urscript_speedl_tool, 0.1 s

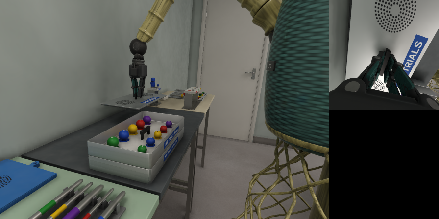R -133 173 987, 0 100 0, 94 0 -34, 12. Base. Camera 320, 1 25 97, 100 -4 0

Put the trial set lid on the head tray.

speedl(in_tool([-0.201, 0.123, 0.000, 0.02, 0.01, -0.03]), a=5)
rq_move(255)
set_base([0.000, 0.000, 0.00])
